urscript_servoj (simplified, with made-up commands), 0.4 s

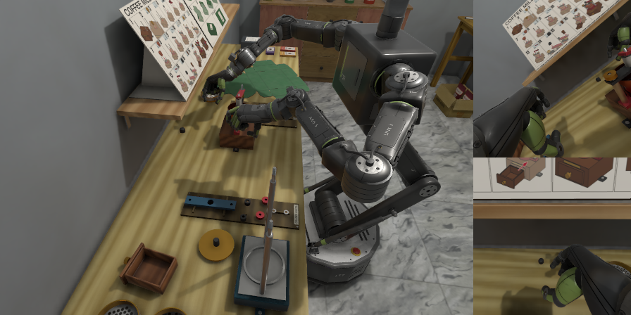R joints 80 55 -93 106 38 -48 112, 582 -187 142, 27 52 -81, 89 -46 0, 24, tips 14 20 124, 15 74 126, 7 44 74, -10 40 66, -22 39 60. L joints 72 55 -78 133 23 -67 71, 485 124 203, 40 -12 -91, -88 25 -41, 32, tips 15 -14 108, 16 -79 109, 6 -44 74, -10 -40 66, -22 -39 60. Torso joints 360. Base. Camera 534 888 760, -4 -75 -66, -100 6 0
right: servoj([1.3989, 0.9533, -1.6285, 1.8498, 0.6696, -0.8442, 1.9590])
right: rq_move(191)
right: set_thumb([0.014, 0.020, 0.124])
right: set_index([0.015, 0.074, 0.126])
right: set_middle([0.007, 0.044, 0.074])
right: set_ring([-0.010, 0.040, 0.066])
right: set_little([-0.022, 0.039, 0.060])
left: servoj([1.2481, 0.9542, -1.3680, 2.3141, 0.4087, -1.1639, 1.2354])
left: rq_move(169)
left: set_thumb([0.015, -0.014, 0.108])
left: set_index([0.016, -0.079, 0.109])
left: set_middle([0.006, -0.044, 0.074])
left: set_ring([-0.010, -0.040, 0.066])
left: set_little([-0.022, -0.039, 0.060])
set_torso([0.360])
set_base([0.000, 0.000, 0.0000])

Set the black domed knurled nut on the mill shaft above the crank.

right: servoj([1.3021, 0.7894, -1.6820, 1.4701, 0.6419, -0.6022, 1.9156])
right: rq_move(192)
right: set_middle([0.007, 0.044, 0.073])
right: set_ring([-0.010, 0.040, 0.065])
right: set_little([-0.021, 0.039, 0.060])
left: servoj([1.2507, 0.9551, -1.3665, 2.3152, 0.4126, -1.1649, 1.2344])
left: set_ring([-0.010, -0.041, 0.065])
left: set_little([-0.021, -0.040, 0.060])
set_torso([0.359])
